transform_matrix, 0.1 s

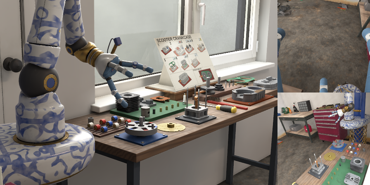R 376 32 268, 52 -74 -42, -84 -36 -40, 142, tips 0 -82 147, 71 41 147, -71 41 147. Base. Camera -251 -1286 567, 43 88 -22, 90 -44 1
matrix: -0.144 -0.841 0.522 0.376 -0.562 -0.365 -0.743 0.032 0.815 -0.400 -0.420 0.268; gripper: 0.142; thumb: 0.000 -0.082 0.147; index: 0.071 0.041 0.147; middle: -0.071 0.041 0.147
base: 0.000 0.000 0.000

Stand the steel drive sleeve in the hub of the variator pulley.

matrix: -0.143 -0.841 0.521 0.376 -0.561 -0.365 -0.743 0.033 0.815 -0.399 -0.420 0.267
base: 0.038 0.011 0.001
